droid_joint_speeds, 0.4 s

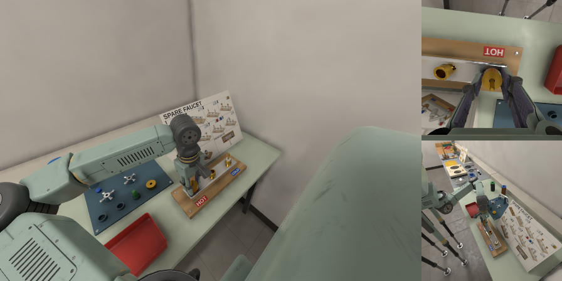R joints -28 97 74 132 74 97 68, 489 -216 76, 0 0 -100, -11 99 0, 37. Torso joints 602. Base. Camera 219 -58 535, 57 -53 -63, -68 -74 0

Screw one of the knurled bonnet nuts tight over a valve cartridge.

[0.01, -0.04, -0.01, 0.00, 0.00, 0.02, 1.96, 0.77, 0.000, 0.000, 0.000, 0.000]
